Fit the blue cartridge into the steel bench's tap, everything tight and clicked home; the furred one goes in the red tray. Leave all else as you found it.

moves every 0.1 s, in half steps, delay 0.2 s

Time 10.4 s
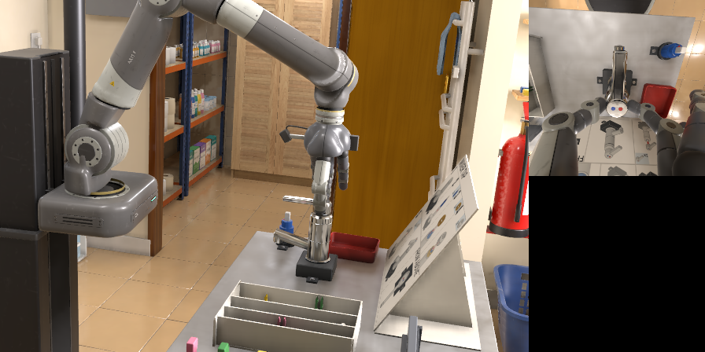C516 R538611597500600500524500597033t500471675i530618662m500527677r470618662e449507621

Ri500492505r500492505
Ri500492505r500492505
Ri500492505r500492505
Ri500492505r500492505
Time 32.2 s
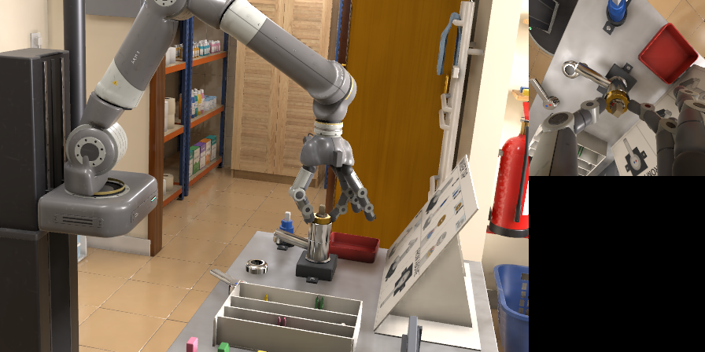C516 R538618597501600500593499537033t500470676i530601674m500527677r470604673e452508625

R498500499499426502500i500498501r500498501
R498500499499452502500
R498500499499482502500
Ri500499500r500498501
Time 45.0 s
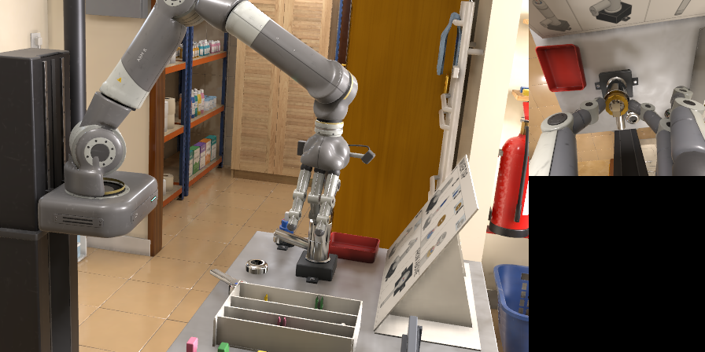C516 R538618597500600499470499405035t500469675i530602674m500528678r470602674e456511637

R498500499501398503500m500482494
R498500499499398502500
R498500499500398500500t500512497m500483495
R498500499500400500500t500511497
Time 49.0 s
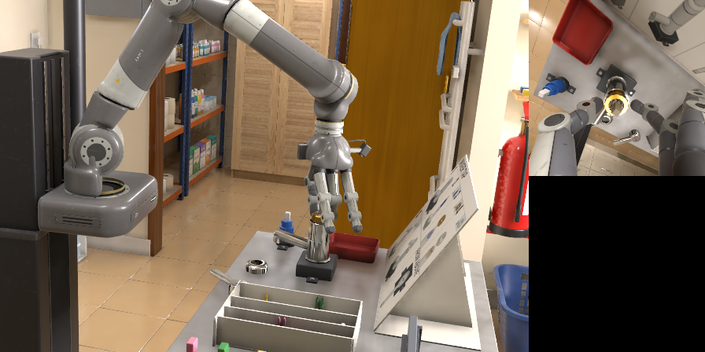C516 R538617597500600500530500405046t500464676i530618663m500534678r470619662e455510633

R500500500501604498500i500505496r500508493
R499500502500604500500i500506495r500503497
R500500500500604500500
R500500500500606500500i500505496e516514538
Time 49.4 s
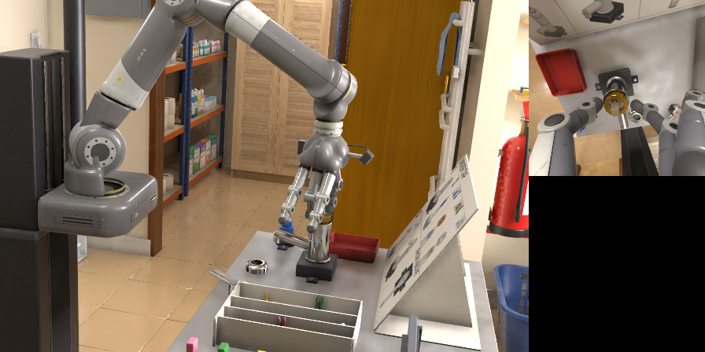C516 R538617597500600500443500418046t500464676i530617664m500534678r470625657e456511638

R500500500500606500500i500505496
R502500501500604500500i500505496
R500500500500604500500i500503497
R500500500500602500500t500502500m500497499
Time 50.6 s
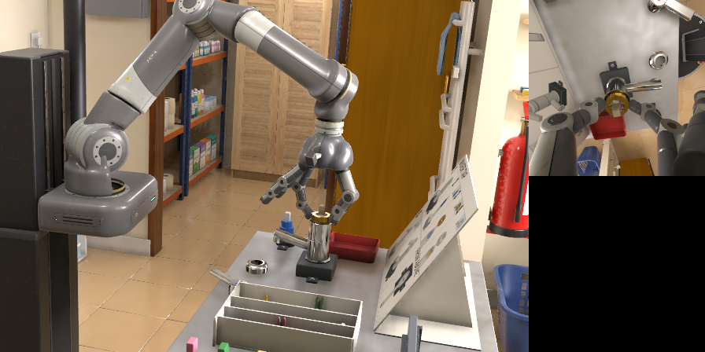C516 R538618597500600500413500549037t500469676i530623658m500529678r470624658e463519654

R500498500500418500500t500526490i500492506m500460482r500492506
R498498499500396500500i500492505m500461483r500492506
R500498500500394500500t500525491i500492505r500492505
R500498500500394500500i500492505m500462483r500492505
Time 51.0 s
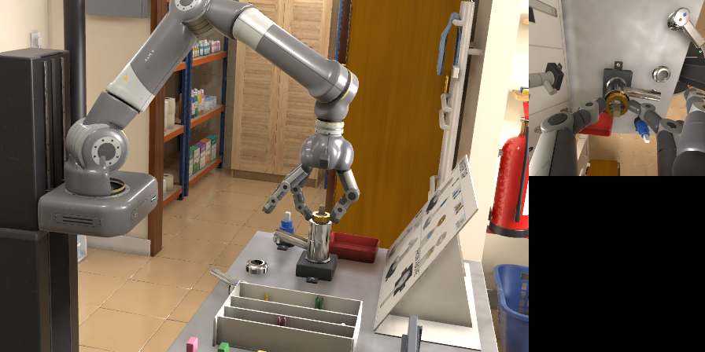C516 R538618597499600500401500510035t500470675i530612667m500528677r470613666e462517651

R498498499501392498500i500492505m500462484r500492505
R498498499500394500500t500524491i500492505m500463484r500492505
R498498499500394500500i500492504r500494503
R498498499502394501500r500497501
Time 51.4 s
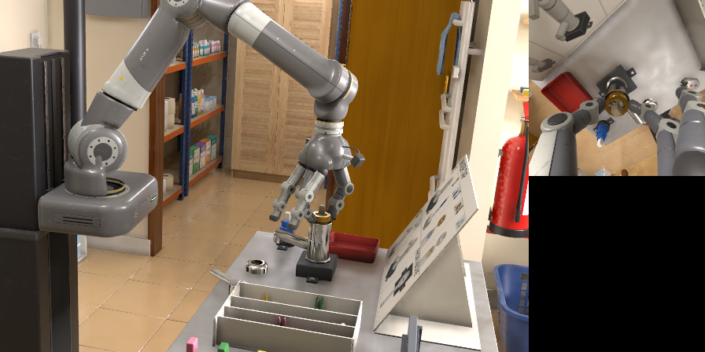C516 R538618597500600499425500434035t500470675i530603673m500528677r470603672e458512642

R498498499502394501500
R498498499500396500500t500524492i500498501m500464485r500497501
R498498499500396500500
R498498499500398500500
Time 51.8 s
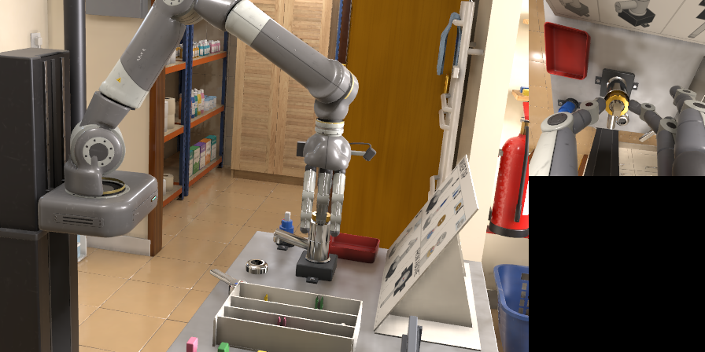C516 R538617597500600500497500400035t500470675i530596676m500528677r470599675e455510635

R498498499500400500500
R498498499500398500500
R499498497502398501500
R499496497500398500500t500522492m500466486r500498501
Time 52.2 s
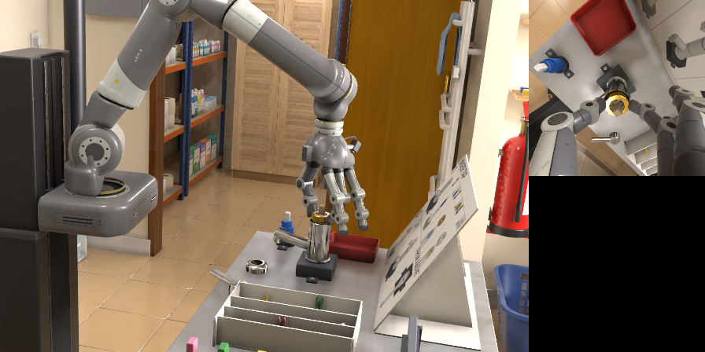C516 R538617597500600499569499428035t500470675i530595676m500528677r470596676e453509630

R499496497500400500500
R499498497499400502500t500522493
R499498497499400502500
R499496497500398500500
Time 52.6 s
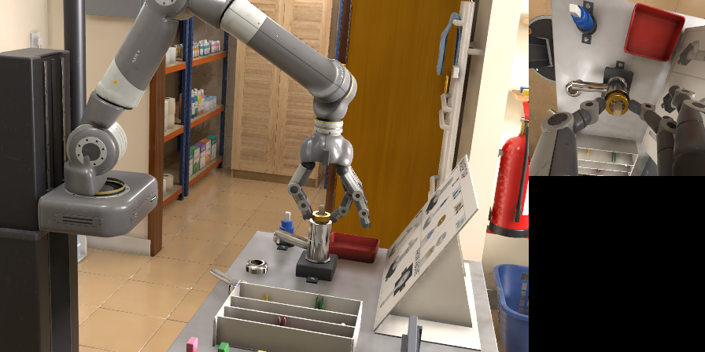C516 R538617597500600500600500498035t500470675i530595676m500528678r470595676e452508626

R499496497500398500500t500521493m500467487e497500490
R501498498500398500500
R500496500500398500500t500520493m500468488
R501496498500398500500t500519493m500469488
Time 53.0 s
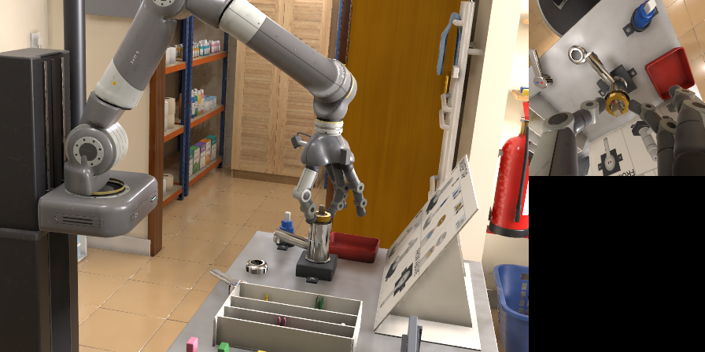C516 R538617597500600500572500570035t500470675i530595676m500529678r470594676e451508623

R501496498500400500500t500519494m500470489
R500496500500398500500t500518494m500471489
R500496500500398500500
R500496500498404499500
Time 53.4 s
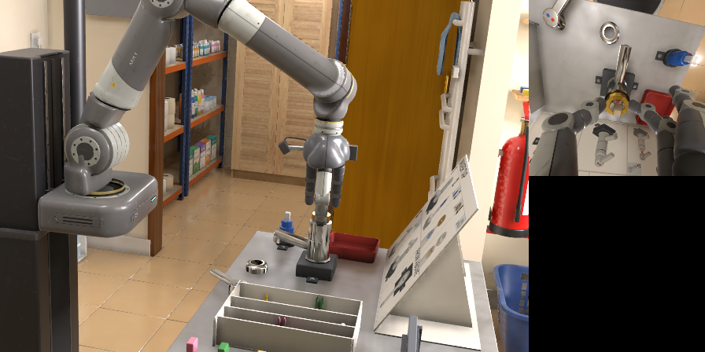C516 R538617597500600500502500600035t500470676i530595676m500529678r470594676e450508620

R500498500498438499500
R500500500500478500500
hold
hold
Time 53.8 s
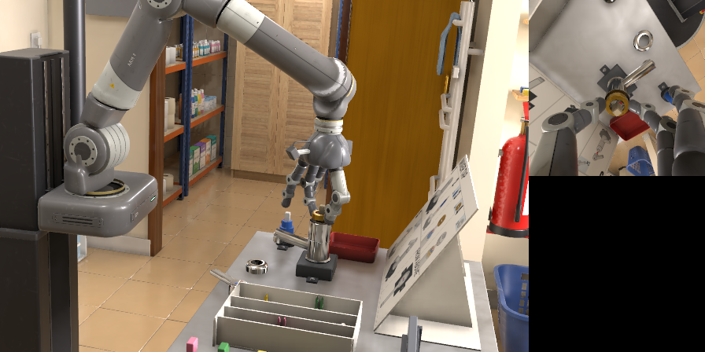C516 R538616597501600499448501586035t500470676i530595676m500529678r470594676e450508617

R497486501
R499472502
R500460500
R498456499
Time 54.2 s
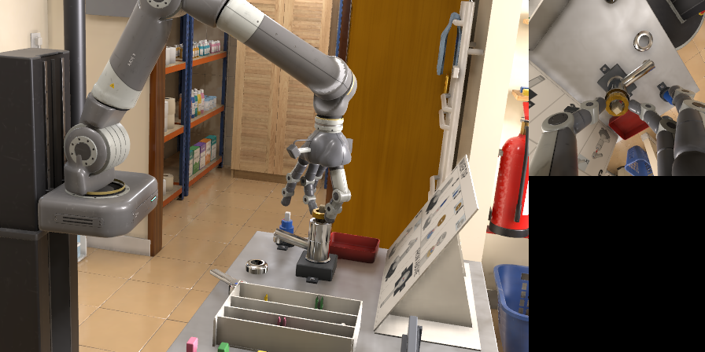C516 R538616597500600500447500585035t500470676i530595676m500529678r470594676e449508617

R494454500499502502500
R485456499499504502500
R463466497500512500500
R436478496500522500500
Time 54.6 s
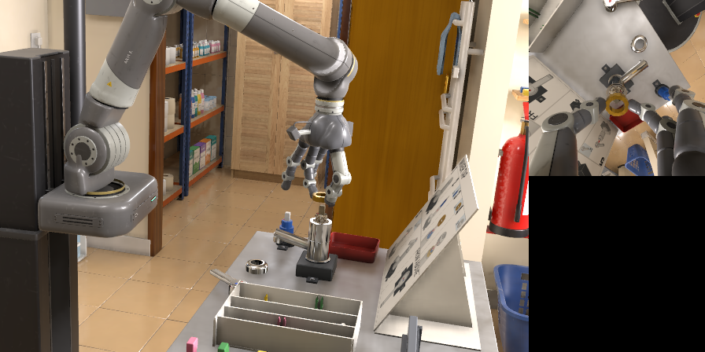C516 R537606597500600500448500585035t500470676i530595676m500529678r470594676e446506618

R413488494500530500500
R400500494502534501500
R402520494501534503500
R413542494499530502500
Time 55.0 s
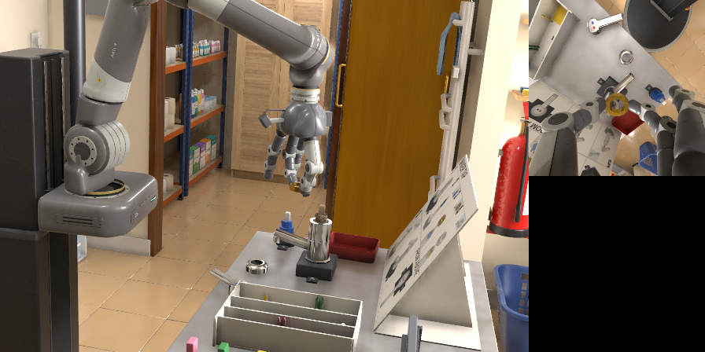C516 R522601596501600499464501593035t500470676i530595676m500529678r470594676e433502621

R440570495499520502500
R467590497501512503500
R488602498
R496604501
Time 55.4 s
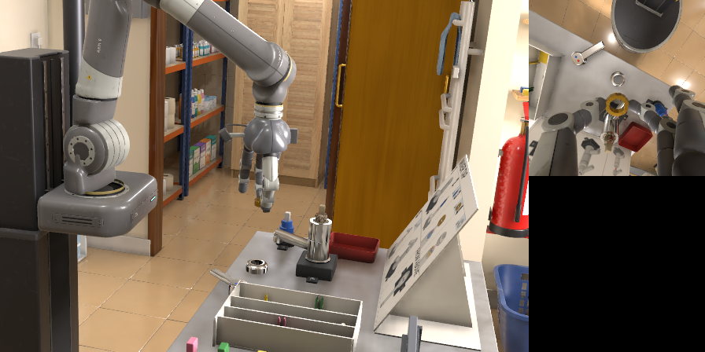C516 R506610595501600499482501598035t500470676i530595676m500529678r470594676e422499624

R497596501
R500586500
R502562501
R502538501
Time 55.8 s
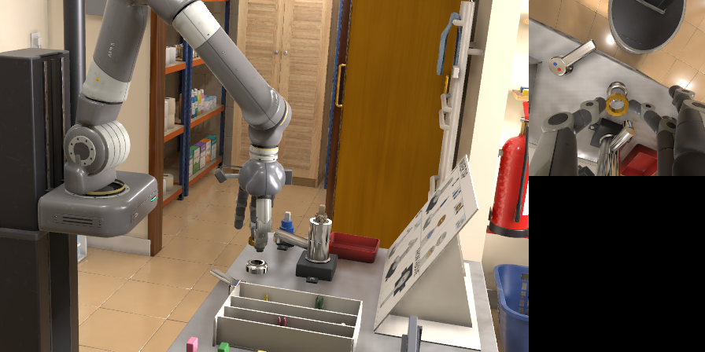C516 R504635595499600500484500599035t500470676i530595676m500529678r470594676e433501620

R500522500
R500516500t500513496m500478493
Rt500504499m500492498
R500502500t500499500m500501500
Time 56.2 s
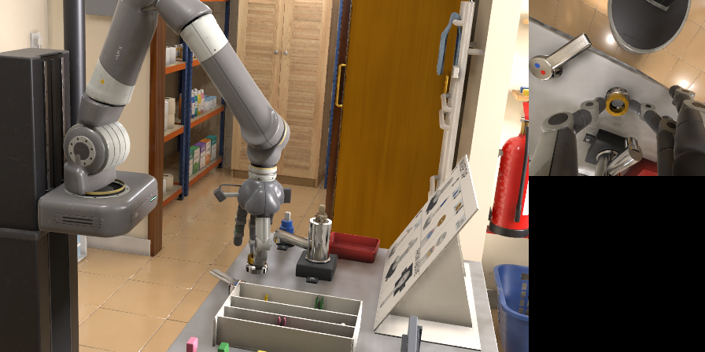C516 R504643595499600500484500599035t500470676i530595676m500529678r470594676e439504618

Rt500498500m500502500
Rt500497500m500503500
Rt500496500m500503500
Rt500495500i500514492m500505500r500515492
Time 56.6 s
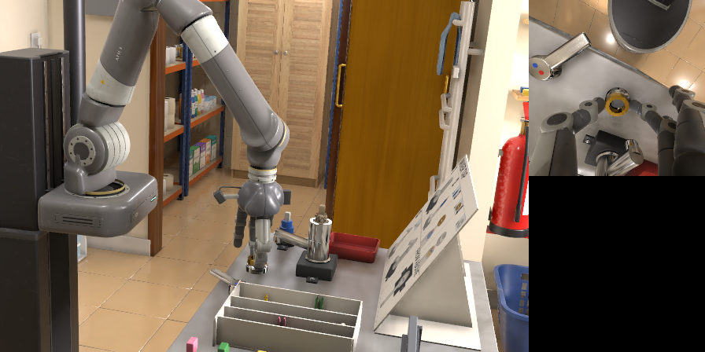C516 R505644595500600500484500599040t500468676i530595676m500531678r470594676e440504618

Ri500519489m500503500r500520489
Ri500520488r500523485
Ri500517488r500516489
Ri500511491r500511492
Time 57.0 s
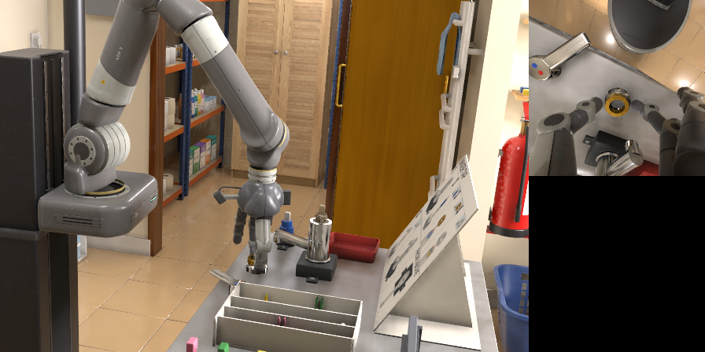C516 R505644595500600500484500599049t500463676i530609668m500535678r470610668e440504618

Ri500507494r500506495
Ri500504497
Rr500502498
Rr500504496
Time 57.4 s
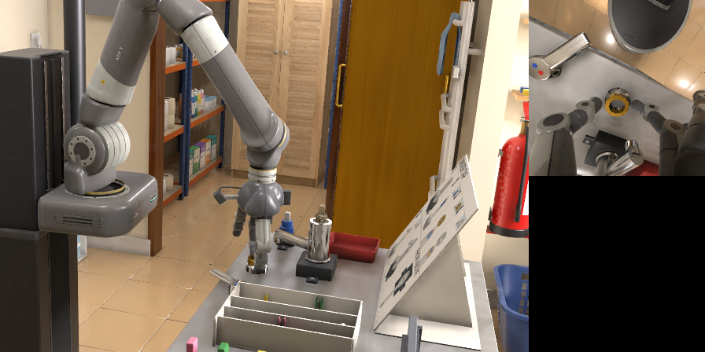C516 R505644595500600500484500599049t500463676i530623658m500535678r470622659e440504618

R500498500r500504496
R500484500
R500464500r500504496
R500434500
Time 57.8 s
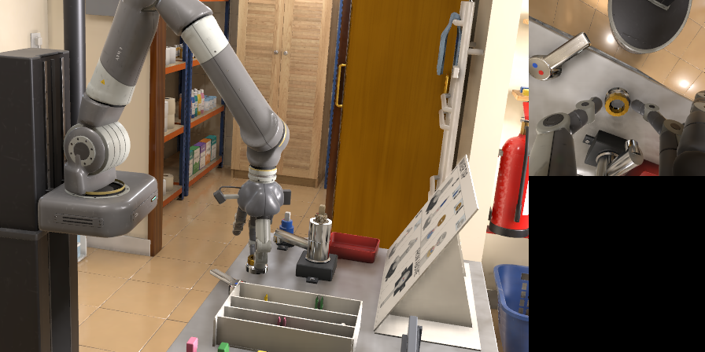C516 R504644595500600500484500599049t500463676i530625657m500535678r470622660e440504618

R500410500
R500398500
R502394501
R513394500500504500500
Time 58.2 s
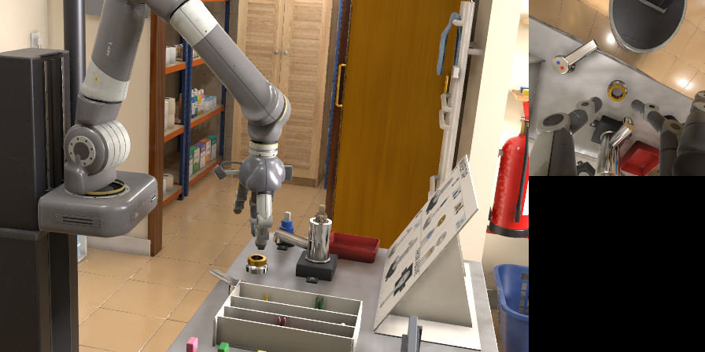C516 R504628595500600500484500599049t500463676i530624657m500535678r470622660e431501621

R527402501500510500500t500504500m500496500r500503497
R557426506501520503500t500505500m500495500
R585450505501528503500m500495500
R602478505499534502500t500505500m500496500
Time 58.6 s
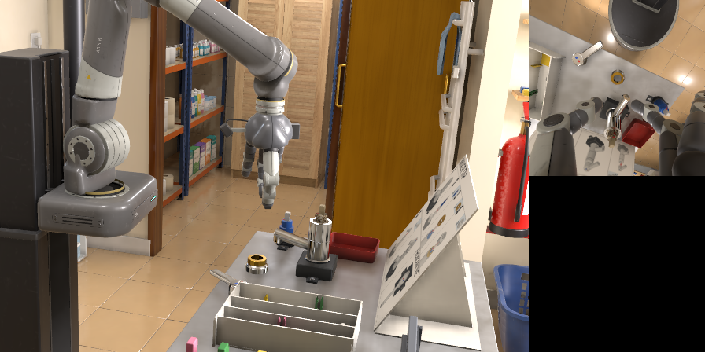C516 R508605595501600500489501599046t500464676i530624657m500534678r470621660e421499625

R604498506500536500500t500503500m500495499r500503497
R595524507500532500500m500498500r500504496
R577544504500526500500t500502499m500496499r500504497
R545556504501514498500t500501500m500500501r500503497
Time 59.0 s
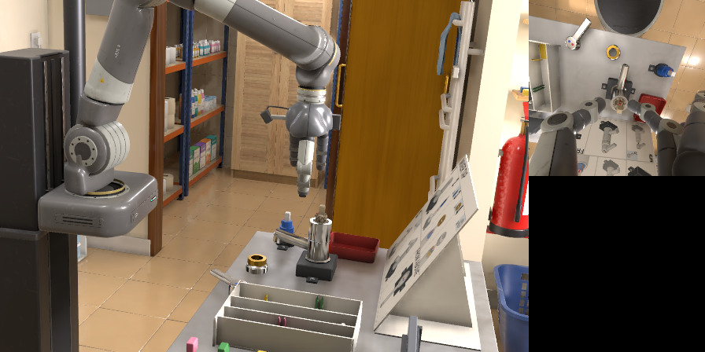C516 R530601597500600500515500599036t500469676i530624657m500528678r470620661e437502621

R515556501r500505496
R500548500499500497500r500502498
R498538499m500501500
R500520500
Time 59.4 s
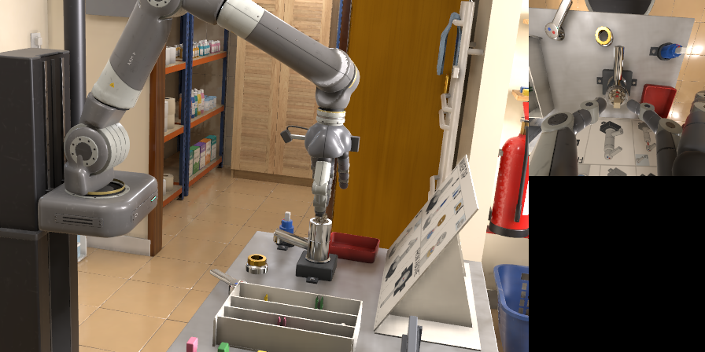C516 R538612597499600500524500597034t500470675i530624657m500527678r470623658e449507618

hold
hold
Rt500504500m500495500
Rm500494500
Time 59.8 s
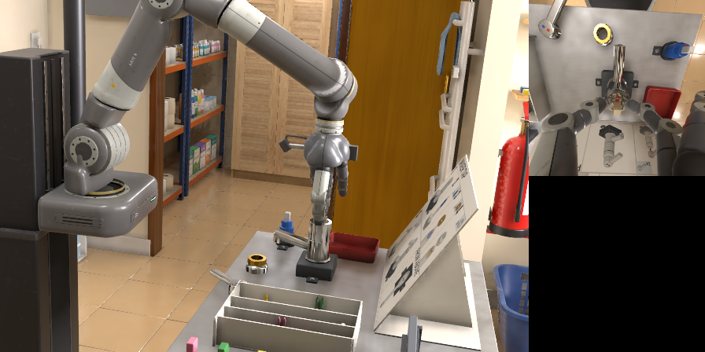C516 R538617597500600500524500597035t500470676i530624657m500528678r470624657e450508618

Rt500504500
Rt500504500m500494499
Rt500504501m500495500
Rt500504500m500499500
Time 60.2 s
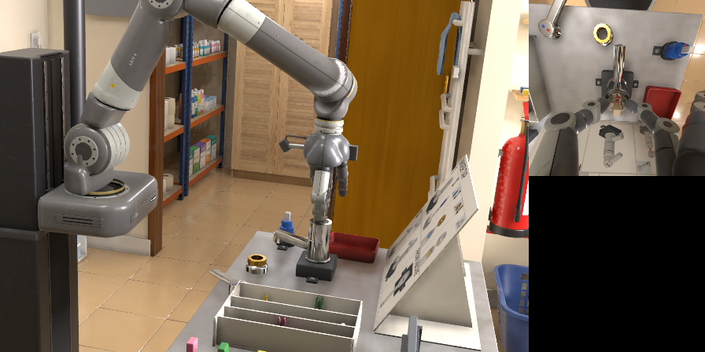C516 R538617597500600500524500597026t500474676i530624657m500523678r470624657e450508618

Rt500501500m500497499
Rt500504498i500498502m500491496r500496504
Rt500507497i500493506m500486495r500493506
Ri500491508m500486495r500493506
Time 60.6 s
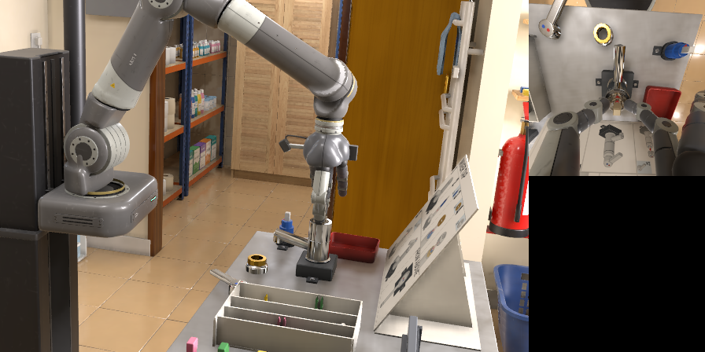C516 R538617597500600500524500597023t500476676i530624657m500522678r470624657e450508618

Rt500508497i500491507r500492506
Ri500491507r500492506
Ri500494505r500492506
Ri500497502r500492505
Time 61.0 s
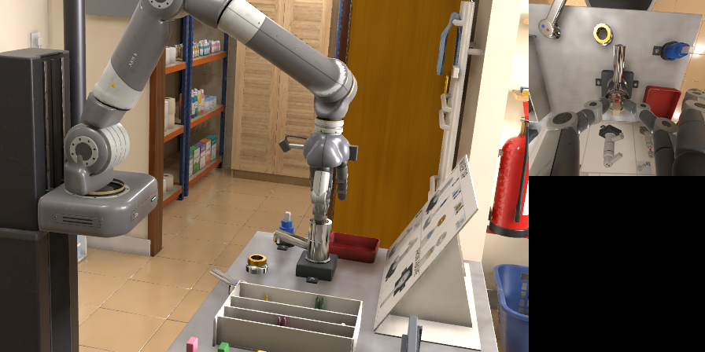C516 R538617597500600500524500597021t500476675i530613667m500520678r470615665e450508618

Rr500492505
R500498500i500497502
R500484500r500494503
R500466500
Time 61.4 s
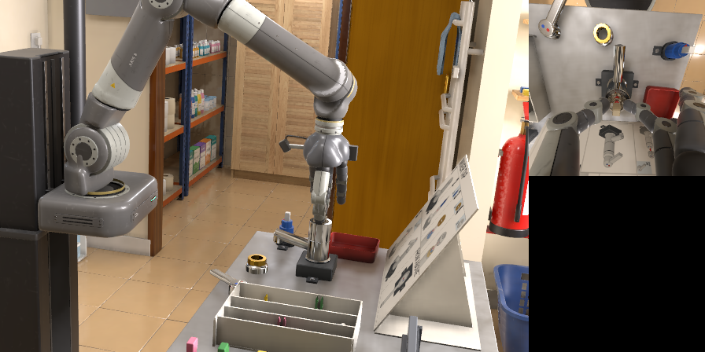C516 R538617597500600500524500597021t500476675i530608670m500520678r470606671e450508618

R500452500r500496502
R502446501r500495502
R506444506501500498500
R514448516499500497500
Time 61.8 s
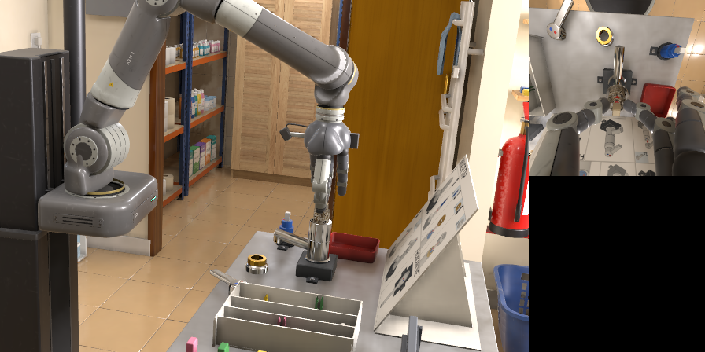C516 R538609597500600500524500597021t500476675i530606672m500520678r470600674e448507619

R532466541498500493500r500497501
R553484566498500489500
R563496578496500488500
R568502582497500486500e526510528
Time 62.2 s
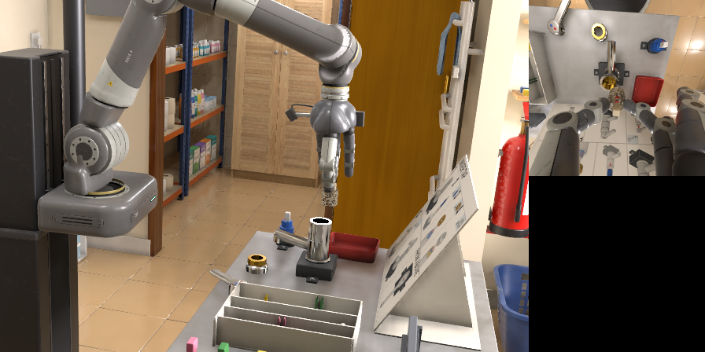C516 R542600602503600499524500597021t500476675i530606672m500520678r470596676e446506620

R565520579497500484500
R559542572497500486500
R542570549498500489500
R522596527
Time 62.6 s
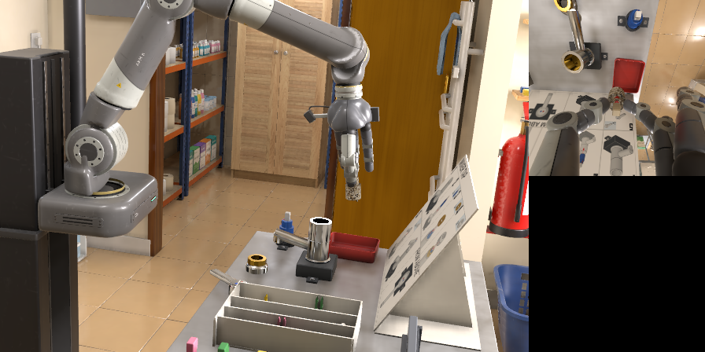C516 R556601619513599497524500597021t500476675i530606672m500520678r470594676e452508626

R507608509499500496500
R501606503
R498586499
R497564497
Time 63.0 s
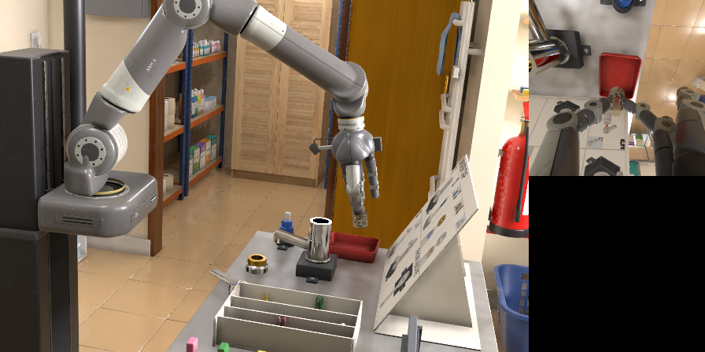C516 R563620627517598495524501597021t500476675i530606672m500520678r470594676e460513628

R497542497
R499526497
R498514499
hold
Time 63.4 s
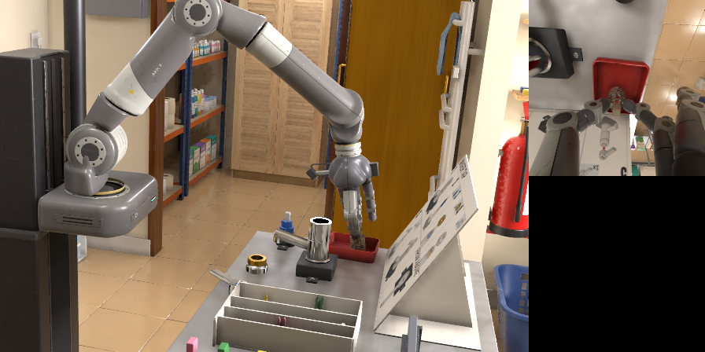C516 R563636627518598495524500597021t500476675i530606672m500520678r470594676e465516628

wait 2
Rt500504499m500493498
Rt500499500m500499500
Rt500498500m500501500
Rt500497500m500503500
Rt500497500m500504500
Rt500494500i500505496m500507500r500509496
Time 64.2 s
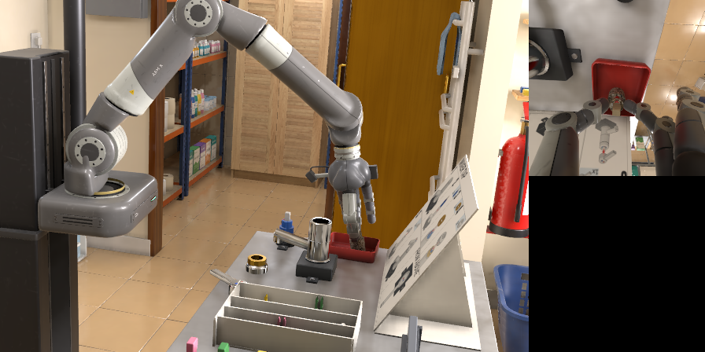C516 R562637627519598495524500597024t500474676i530606672m500522678r470594676e466517628

Rt500495500i500510493r500519490
Ri500511492r500520489
Ri500512491r500517488
Ri500509492r500512491
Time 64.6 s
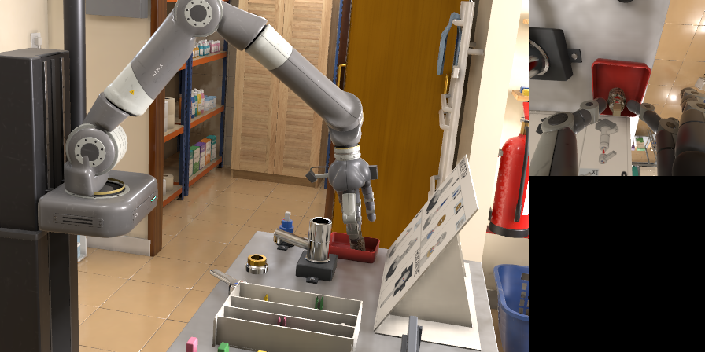C516 R562637627518598495524500597035t500469676i530612667m500528678r470607670e466517628

Ri500507494r500509493
Ri500504496
Rr500502498
Ri500505496r500502498
hold
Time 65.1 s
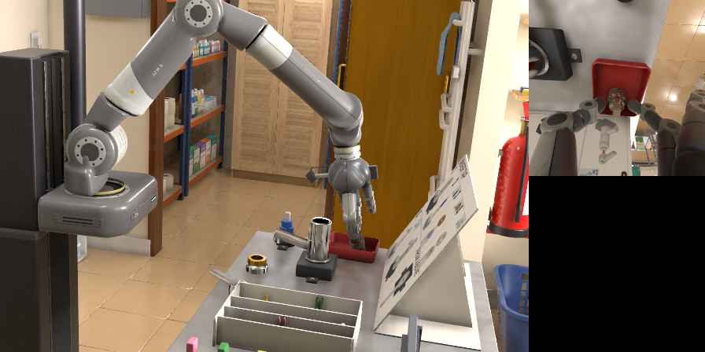C516 R562637627518598495524500597037t500468676i530621660m500529678r470623659e466517627

R500492500i500503497r500503497
R500478500
R498454499
R498430499r500504496
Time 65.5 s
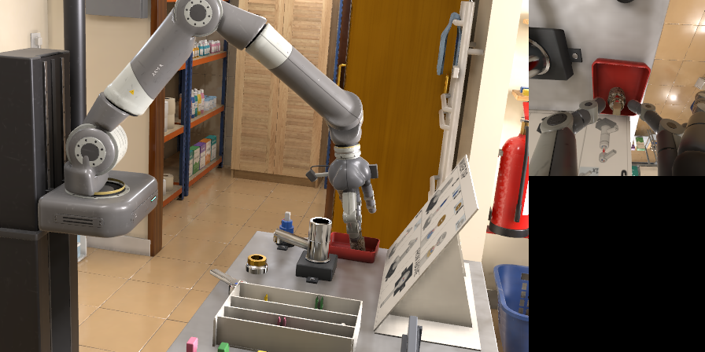C516 R562635627518598495524500597037t500468676i530625657m500529678r470622659e466516627

R482422504501500503500t500501500m500497500r500503498
R453438513502500507500t500505499i500496503m500491498r500500499
R427462520502500511500t500502500i500500501m500496499r500502498
R410484525503502514500t500500501i500501499m500502500
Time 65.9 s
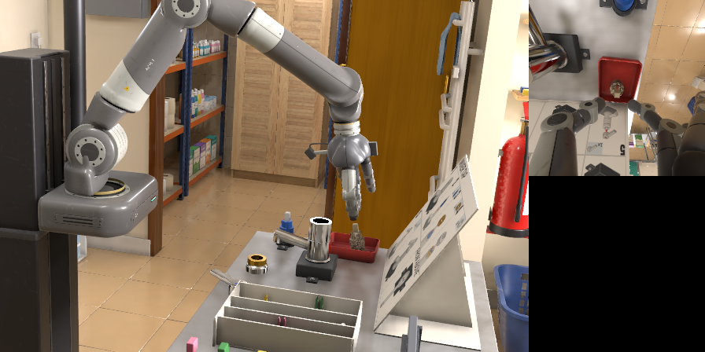C516 R559621627518598496524500597035t500469676i530624657m500528678r470623659e459512627

R406498526503502514500
R404502525503502514500t500499500
R406504526503502514500
R411510523503500514500
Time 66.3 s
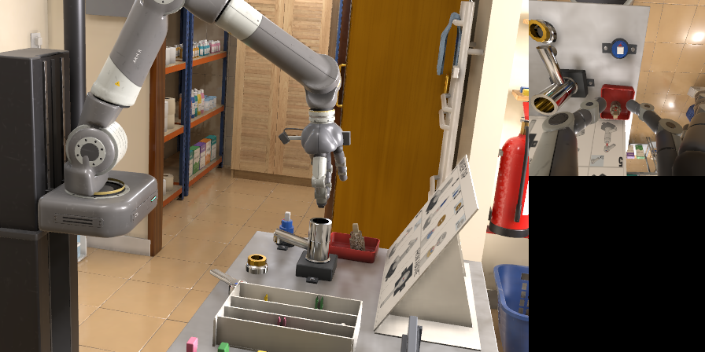C516 R540618632509600498525500597034t500470676i530624657m500527677r470625657e447506628

R432518518502500511500
R462528510501502509500
R486526503
R497514501501500503500
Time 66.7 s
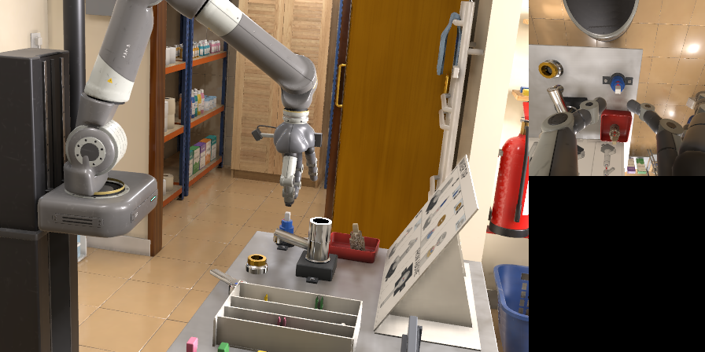C516 R523620637502600499525500597035t500470676i530624657m500528678r470625657e437502629

R498504499
hold
hold
hold
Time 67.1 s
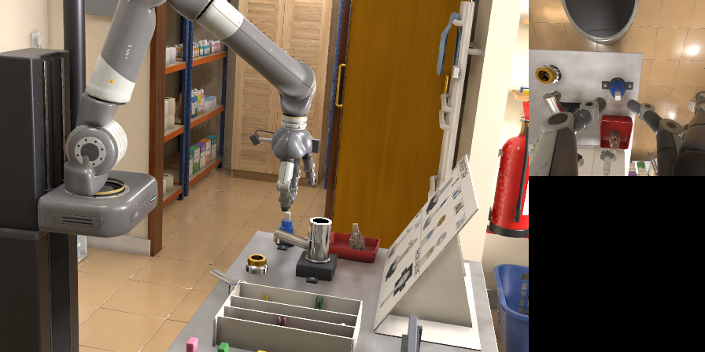C516 R522623637500600500526500597035t500470676i530624657m500528678r470625657e438503629

hold
R499512502
R499528502
R499540502
R502542501
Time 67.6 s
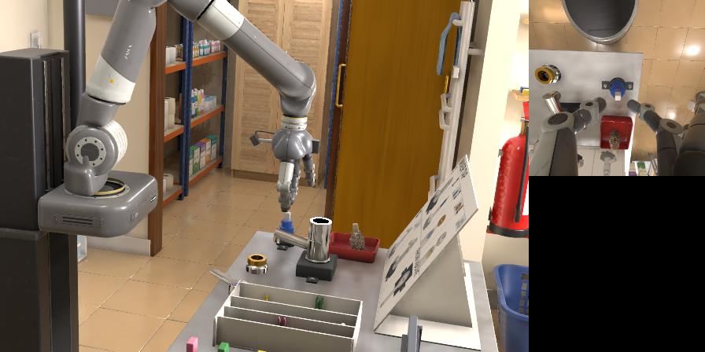C516 R522624637500600500526500597035t500470676i530624657m500528678r470625657e439503629

R500538500
R498532499
R498516499
R500504500
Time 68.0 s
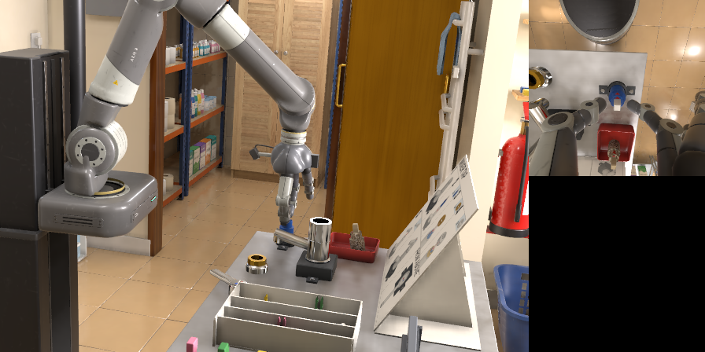C516 R522633637500600500526500597035t500470676i530624657m500528678r470625657e444505629

hold
Rt500504500m500497500
Rm500498500
Rt500503499i500498502m500496499r500498502
Rt500502500i500501500m500498500r500500499
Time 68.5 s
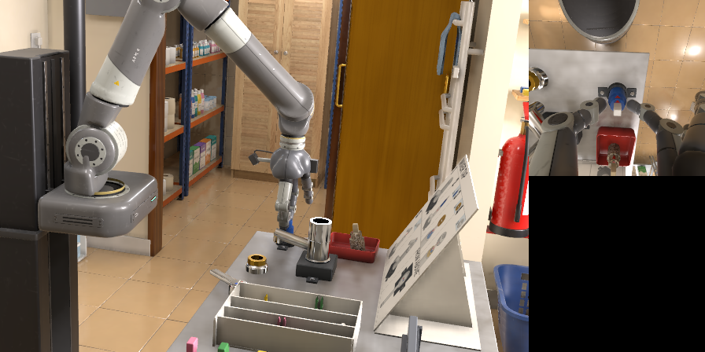C516 R522635637500600500526500597034t500470676i530624657m500527678r470625657e445505629

Rt500504501m500496501r500500499
Rt500503501m500497501r500501499
Rt500504500m500496500
Rt500501499m500498499
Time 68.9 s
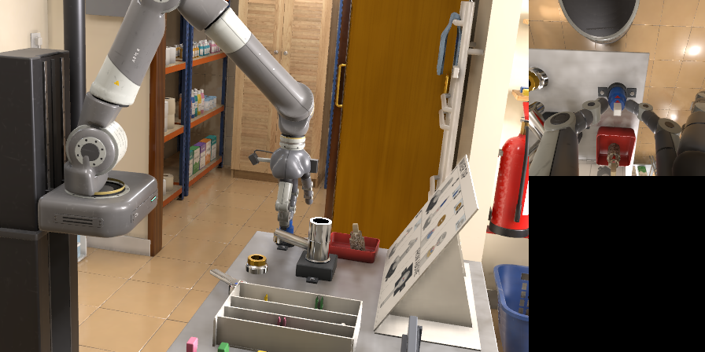C516 R522635637500600500526500597027t500474676i530625657m500524678r470623657e445505629

Rt500504499i500499500m500494498r500497503
Rt500506498i500496504m500490497r500493506
Rt500507497i500492506m500489496r500493506
Rt500508497i500492506m500488496r500492506
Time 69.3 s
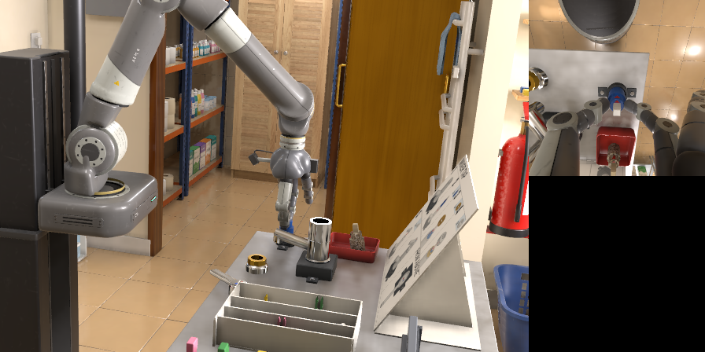C516 R522635637500600500526500597022t500476676i530621660m500522678r470624658e445505629

Ri500492506r500492506
Rt500507498i500492505r500492506
Ri500492505r500492505
R500496500i500493504r500492505
